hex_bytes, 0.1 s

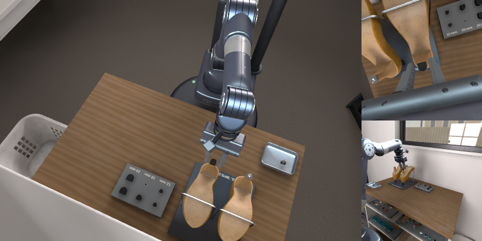R 110 766 270, -15 94 -31, -92 -2 38, 31. Base. Camera 978, 1 89 46, 100 -2 0

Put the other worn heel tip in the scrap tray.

8207C77AC800800800B86800800800
